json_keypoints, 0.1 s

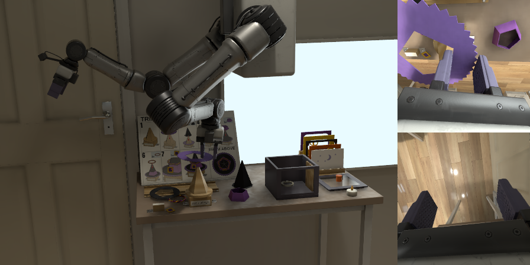R 725 -170 410, 50 0 -87, 0 -100 0, 94. L 178 -25 170, 9 -3 -100, -97 22 -9, 34. Base. Camera 399 1548 628, -11 -97 -23, -99 13 -3
{"right": {"points": [665.2, -169.7, 513.8, 725.4, -112.6, 410.0, 725.0, -226.6, 409.7]}, "left": {"points": [167.8, -22.1, 289.4, 152.0, -19.2, 167.4, 204.6, -31.3, 172.3]}, "base": [0.0, 0.0, 0.000]}

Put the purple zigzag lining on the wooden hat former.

{"right": {"points": [665.3, -169.9, 514.4, 725.5, -112.9, 410.6, 725.1, -226.9, 410.3]}, "left": {"points": [157.5, 23.7, 275.0, 146.5, 26.0, 152.7, 195.6, 10.8, 159.0]}}
